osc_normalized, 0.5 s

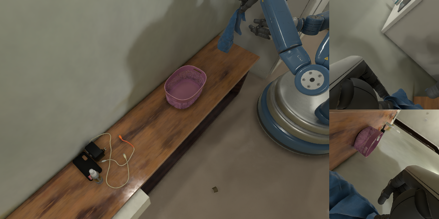R 392 368 277, 93 37 -8, -37 93 1, 11, tips 21 43 177, 30 89 178, 1 62 106, -14 58 94, -30 56 85. L 475 415 334, 29 6 -96, -82 53 -21, 0, tips 21 -53 177, 24 -73 178, 9 -64 89, -14 -61 79, -31 -59 72. Camera -334 1273 1038, 49 -24 -84, -45 -89 -1

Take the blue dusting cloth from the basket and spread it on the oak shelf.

[0.002, 0.004, 0.000, -0.015, -0.030, 0.001, 0.84, 0.000, 0.000, 0.000, 0.000, 0.000, 0.000, 0.000, 0.000, 0.000, -0.007, -0.008, -0.001, 0.000, 0.000, 0.000, 0.009, -0.018, -0.004, -0.002, 0.012, 0.004, 1.00, 0.000, 0.000, 0.000, 0.000, 0.000, 0.000, 0.000, 0.000, 0.000, 0.000, 0.000, 0.000, 0.000, 0.000, 0.000]
